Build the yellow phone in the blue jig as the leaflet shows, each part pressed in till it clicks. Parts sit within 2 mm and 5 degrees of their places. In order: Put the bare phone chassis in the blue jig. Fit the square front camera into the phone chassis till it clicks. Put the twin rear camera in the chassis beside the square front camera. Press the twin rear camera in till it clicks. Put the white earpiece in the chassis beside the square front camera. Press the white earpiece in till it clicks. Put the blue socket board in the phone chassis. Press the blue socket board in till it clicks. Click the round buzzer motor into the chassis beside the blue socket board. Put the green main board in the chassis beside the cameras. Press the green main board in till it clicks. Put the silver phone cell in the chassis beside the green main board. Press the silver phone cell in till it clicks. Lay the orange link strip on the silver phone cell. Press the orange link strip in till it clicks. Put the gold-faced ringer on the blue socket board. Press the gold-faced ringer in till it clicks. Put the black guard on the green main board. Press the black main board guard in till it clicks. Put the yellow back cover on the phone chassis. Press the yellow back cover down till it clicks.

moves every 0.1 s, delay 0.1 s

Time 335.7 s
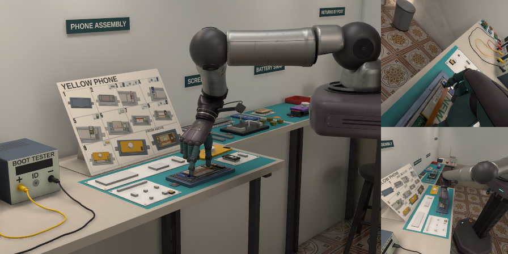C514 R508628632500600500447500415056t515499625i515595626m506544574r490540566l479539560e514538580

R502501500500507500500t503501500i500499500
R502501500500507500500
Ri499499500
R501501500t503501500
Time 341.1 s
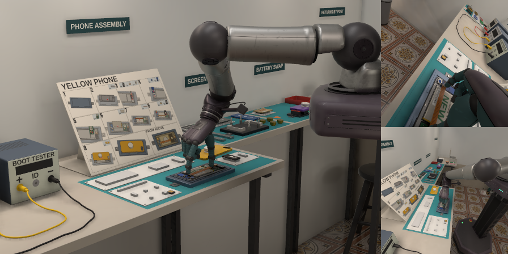C514 R508628632500600500430500429055t515499624i515594625m506544574r490540566l479539560e514534579

R502512500
R502518500
R502521501i501500500
R502522501
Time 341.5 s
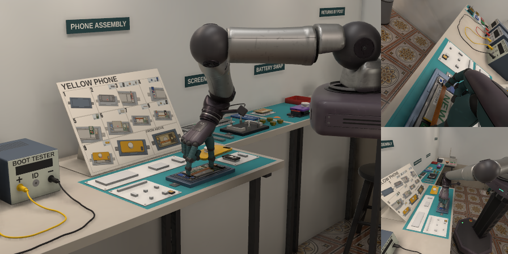C514 R508629632500600500431500428056t515498624i514595625m506544574r490540566l479539560e514536579

R502522501500500499500i501500501
Rt500502501
R502519501
R499501502500500500500t500502501
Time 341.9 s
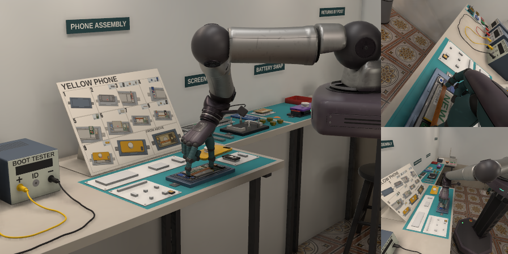C514 R508629632499600501431500428057t515498624i514595625m506544574r490540566l479539560e514536579

Rt500502501
hold
hold
Rt499502501
